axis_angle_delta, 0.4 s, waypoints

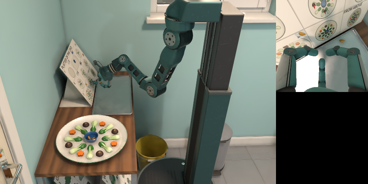R 490 -316 72, 47 -35 -81, -79 -57 -21, 24, tips 0 -20 136, 17 10 136, -17 10 136. Base. Camera 300 1148 935, -3 -84 -54, -100 3 1

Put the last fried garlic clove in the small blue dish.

position: -0.2 -4.8 -0.5; rotation: 0.56 0.10 -0.82 32.4; gripper: 2.4; thumb: 0.0 0.0 0.0; index: 0.0 0.0 0.0; middle: 0.0 0.0 0.0
base: 0.0 0.0 0.0
